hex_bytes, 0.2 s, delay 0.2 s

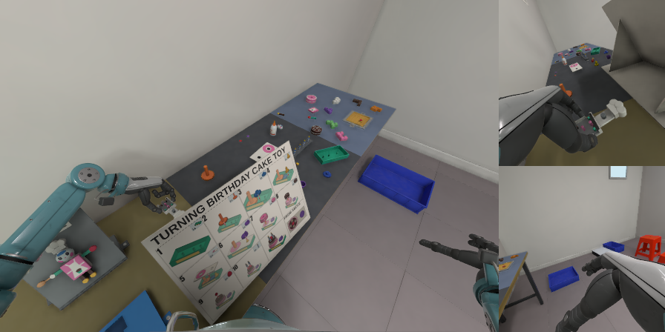R 482 443 154, 0 64 77, 100 -6 5, 96, tips 15 -12 123, 21 106 124, 4 106 125. L -277 534 310, 33 91 -25, -61 0 -80, 24, tips 15 -19 124, 15 -71 125, 6 -45 63. Base. Head 0 48. Camera 604, 0 74 67, 100 0 0

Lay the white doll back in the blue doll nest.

8008008008008008000008008008008008008008008008008258437788C98AA6A0E91800800800800800800800800800800800800800800
